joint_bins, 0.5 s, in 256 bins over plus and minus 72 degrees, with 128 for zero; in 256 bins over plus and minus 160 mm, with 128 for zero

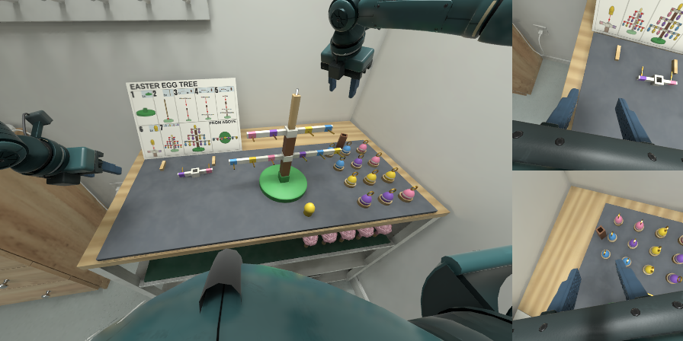R joints 126 35 -122 74 89 -86 89, 602 -342 1159, 31 -41 -86, -84 -54 -4, 53. L joints 99 79 -96 122 67 -66 48, 480 338 1029, 57 0 -82, 0 -100 0, 56. Torso joints 410. Base. Camera 110 -12 1341, 71 -10 -70, -14 -99 0

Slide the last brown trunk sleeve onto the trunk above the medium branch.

115 154 129 139 107 160 95 125 128 128 128 128 128 128 128 130 127 128 128 128
